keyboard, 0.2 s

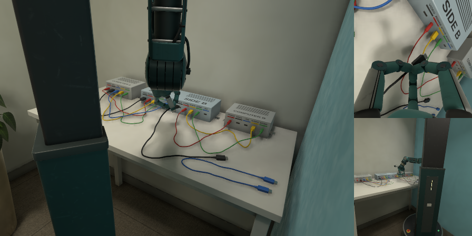R 1 364 865, 35 88 30, 92 -26 -30, 1, tips 0 -10 137, 5 3 134, -9 5 137. Base. Camera 454, 2 43 90, 100 -5 0

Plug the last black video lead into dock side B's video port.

> a6 f18 w33 i1 q5 x1
